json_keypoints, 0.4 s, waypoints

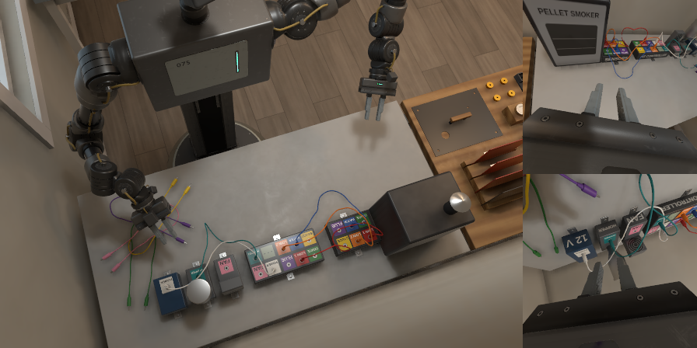R 452 -256 156, 75 24 -61, -15 97 20, 26. L 291 484 220, 75 -34 -57, -41 -91 1, 26. Base. Camera 778 -96 1489, -31 13 -94, 32 95 2
{"right": {"points": [361.8, -285.8, 229.6, 455.9, -278.8, 151.9, 448.8, -234.2, 161.0]}, "left": {"points": [201.5, 524.8, 289.1, 281.7, 463.2, 220.5, 300.5, 505.1, 220.3]}, "base": [0.0, 0.0, 0.000]}

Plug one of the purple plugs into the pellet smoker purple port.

{"right": {"points": [334.2, -292.8, 211.7, 420.2, -276.2, 126.5, 400.0, -235.0, 126.5]}}
